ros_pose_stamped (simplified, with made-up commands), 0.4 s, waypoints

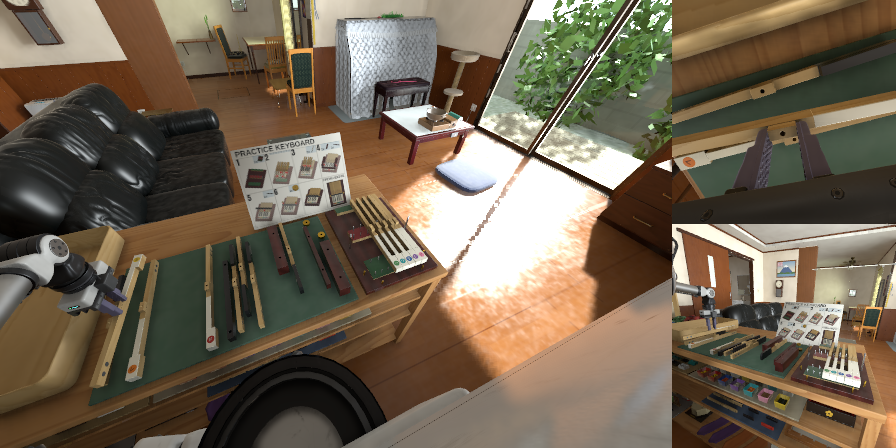R 691 410 87, 0 1 -100, 100 -4 0, 28. Base. Camera 245 -29 657, 65 -25 -72, -37 -93 0
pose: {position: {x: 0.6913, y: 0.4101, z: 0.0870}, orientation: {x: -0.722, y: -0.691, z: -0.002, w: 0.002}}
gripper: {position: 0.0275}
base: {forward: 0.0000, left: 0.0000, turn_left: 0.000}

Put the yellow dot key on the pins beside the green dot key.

pose: {position: {x: 0.6931, y: 0.3284, z: 0.1446}, orientation: {x: -0.825, y: -0.565, z: -0.001, w: 0.000}}
gripper: {position: 0.0000}
base: {forward: -0.0001, left: 0.0000, turn_left: 0.000}
